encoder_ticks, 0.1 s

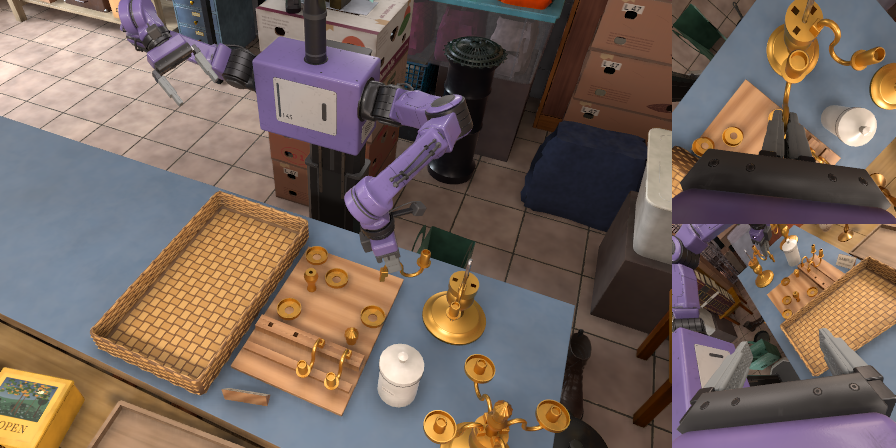R joints 142 68 79 110 120 88 -34, 399 -152 434, 16 74 -66, 88 -41 -24, 94. L joints 130 45 47 72 63 125 91, 550 422 222, -16 27 -95, 87 49 0, 9. Torso joints 831. Base. Camera 1272 596 1101, -64 -28 -72, -40 92 1
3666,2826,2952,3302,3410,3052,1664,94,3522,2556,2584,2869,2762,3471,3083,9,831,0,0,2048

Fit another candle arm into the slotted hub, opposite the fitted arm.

3666,2827,2952,3302,3409,3052,1664,94,3546,2576,2550,2844,2751,3533,3136,0,831,0,0,2048
